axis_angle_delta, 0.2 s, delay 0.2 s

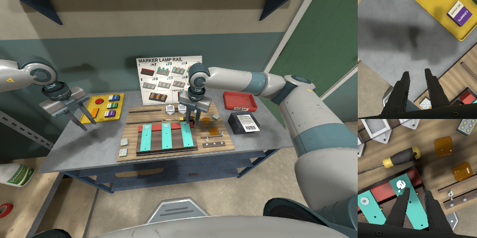R 517 -119 102, 1 0 -100, -55 -84 0, 33. L 517 369 147, 0 0 -100, 78 -62 0, 33. Base. Camera 133 -6 581, 65 -7 -76, -11 -99 0

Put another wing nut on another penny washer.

right position: -6.0 -7.1 -1.2; rotation: -0.02 0.02 1.00 16.8
left position: 0.0 -0.1 0.1; rotation: 0.91 -0.41 -0.09 0.1
